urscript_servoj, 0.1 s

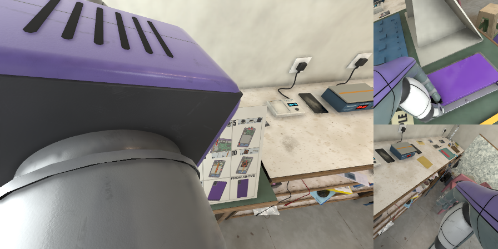R joints 123 24 -66 126 -97 113 -83, 355 -11 1254, 0 0 -100, 100 0 0, 96, tips 15 -12 123, 21 106 124, 4 106 125, -13 107 122. L joints -2 93 -125 101 72 77 -7, -157 413 897, -22 -21 -95, -96 21 17, 1, tips 15 -35 125, 16 -58 125, 6 -44 74, -10 -40 66. Torso joints 496. Base. Head 70 50. Camera 75 73 1385, 22 61 -76, 94 -34 0
servoj([2.1455, 0.4127, -1.1437, 2.1996, -1.6969, 1.9803, -1.4530]) # right
rq_move(0) # right
set_thumb([0.015, -0.012, 0.123]) # right
set_index([0.021, 0.106, 0.124]) # right
set_middle([0.004, 0.106, 0.125]) # right
set_ring([-0.013, 0.107, 0.122]) # right
servoj([-0.0317, 1.6287, -2.1861, 1.7690, 1.2624, 1.3414, -0.1279]) # left
rq_move(253) # left
set_thumb([0.015, -0.035, 0.125]) # left
set_index([0.016, -0.058, 0.125]) # left
set_middle([0.006, -0.044, 0.074]) # left
set_ring([-0.010, -0.040, 0.066]) # left
set_torso([0.496])
set_base([0.000, 0.000, 0.0000])
set_head([1.2256, 0.8674])

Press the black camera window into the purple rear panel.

servoj([-0.0435, 1.6560, -2.1919, 1.7918, 1.2451, 1.3541, -0.1323]) # left
rq_move(243) # left
set_thumb([0.015, -0.032, 0.125]) # left
set_index([0.015, -0.064, 0.126]) # left
set_base([0.000, 0.000, -0.0001])
